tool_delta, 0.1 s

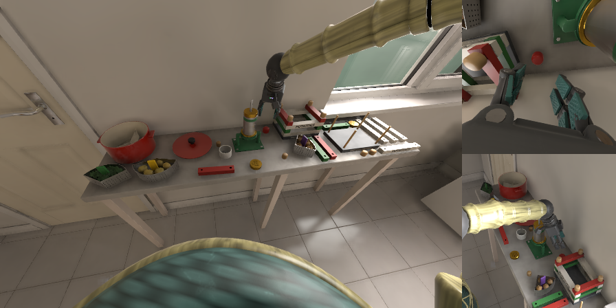R 178 382 663, 6 93 36, -96 -5 28, 59. Camera 519, 0 71 70, 100 0 0

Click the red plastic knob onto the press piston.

R505493537496491486500
